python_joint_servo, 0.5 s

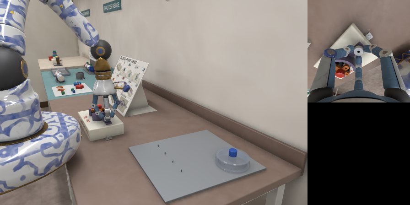R joints -75 35 -55 133 51 37 143, 353 155 82, 0 0 -100, -95 -31 0, 27, tips 0 -22 147, 19 10 146, -18 10 146. Torso joints 575. Base. Camera 135 -679 411, 43 85 -31, 89 -46 -2
arm.servo_j([-1.316, 0.614, -0.956, 2.316, 0.898, 0.644, 2.499])
arm.gripper.move(0.027)
arm.move_thumb(0.000, -0.022, 0.147)
arm.move_index(0.019, 0.010, 0.146)
arm.move_middle(-0.018, 0.010, 0.146)
torso.move(0.575)
base.move(0.000, 0.000, 0.000)

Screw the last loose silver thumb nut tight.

arm.servo_j([-1.313, 0.590, -0.952, 2.315, 0.856, 0.642, 2.430])
arm.gripper.move(0.030)
arm.move_thumb(0.000, -0.023, 0.147)
arm.move_index(0.020, 0.012, 0.147)
arm.move_middle(-0.020, 0.011, 0.146)
